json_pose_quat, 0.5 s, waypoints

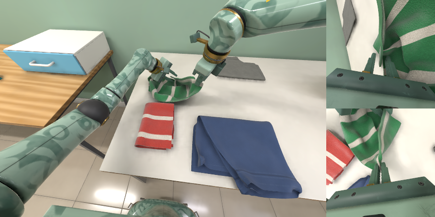R 596 -101 131, 23 8 -97, 82 -56 15, 6. L 747 3 36, 37 -65 -67, -44 51 -74, 28. Base. Head 6 51. Camera 226 7 407, 62 6 -78, 10 -100 0
{"right": {"position": [0.596, -0.101, 0.131], "rotation": [0.022, 0.874, 0.471, 0.122], "gripper": 0.006}, "left": {"position": [0.747, 0.003, 0.036], "rotation": [0.081, -0.289, 0.866, -0.400], "gripper": 0.028}, "base": [0.000, 0.000, 0.000], "head": [0.097, 0.898]}

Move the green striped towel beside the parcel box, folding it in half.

{"right": {"gripper": 0.007}, "left": {"position": [0.756, -0.007, 0.036]}}
